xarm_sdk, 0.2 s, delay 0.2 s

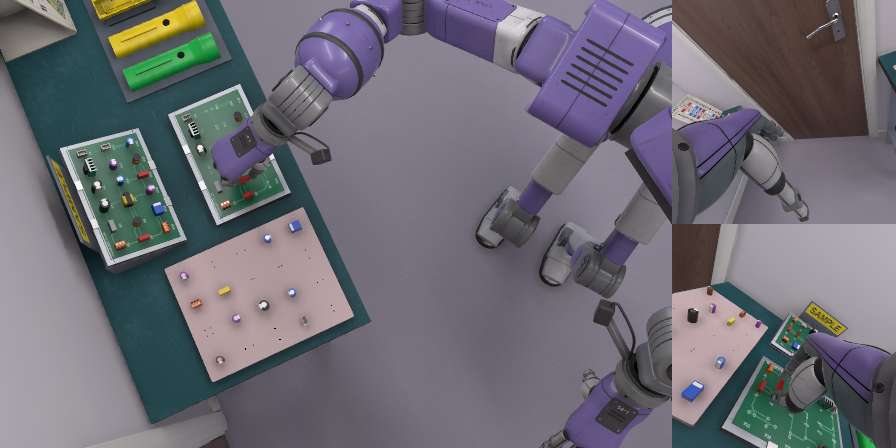R 427 -563 852, 5 -2 -100, 83 -55 5, 6, tips 15 31 124, 15 61 125, 7 44 65, -10 42 58. L 502 19 1021, 0 0 -100, -100 0 0, 96, tips 15 12 123, 21 -106 124, 4 -106 125, -13 -107 122. Base. Camera 639 -280 2048, -18 -9 -98, -53 85 2
right.set_servo_cartesian([426.7, -563.2, 852.3, 177.0, -0.6, 56.3])
right.set_gripper_position(57)
right.move_thumb(15.4, 31.1, 124.0)
right.move_index(15.5, 60.8, 125.2)
right.move_middle(6.7, 44.2, 64.6)
right.move_ring(-9.9, 41.9, 57.6)
left.set_servo_cartesian([501.6, 19.4, 1020.6, 179.7, 0.1, -90.0])
left.set_gripper_position(850)
left.move_thumb(15.1, 12.0, 123.1)
left.move_index(21.1, -105.7, 124.2)
left.move_middle(4.0, -106.3, 125.3)
left.move_ring(-12.5, -106.8, 121.6)
base.move(0.0, 0.0, 0.0)

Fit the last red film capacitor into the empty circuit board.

right.set_servo_cartesian([355.6, -612.7, 846.8, 177.2, -0.1, 55.6])
right.set_gripper_position(0)
right.move_thumb(16.1, 38.2, 122.3)
right.move_index(16.5, 54.7, 123.5)
right.move_middle(6.6, 44.1, 64.8)
right.move_ring(-9.8, 41.6, 57.9)
left.set_servo_cartesian([501.7, 19.6, 1020.1, 179.7, 0.2, -90.0])
base.move(0.0, -0.1, 0.0)
